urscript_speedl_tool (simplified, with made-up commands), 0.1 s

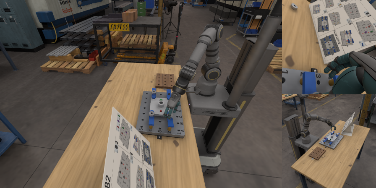R 150 516 496, 0 100 0, -71 0 -70, 43, tips 13 12 104, 20 66 106, 5 67 105. Base. Camera 633, -1 61 79, 100 1 0

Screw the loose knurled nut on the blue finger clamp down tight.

speedl(in_tool([-0.012, -0.021, 0.005, 0.02, -0.01, -0.75]), a=5)
rq_move(119)
set_thumb([0.000, 0.000, 0.000])
set_index([0.000, 0.000, 0.000])
set_middle([0.000, 0.000, 0.000])
set_base([0.000, 0.000, 0.00])
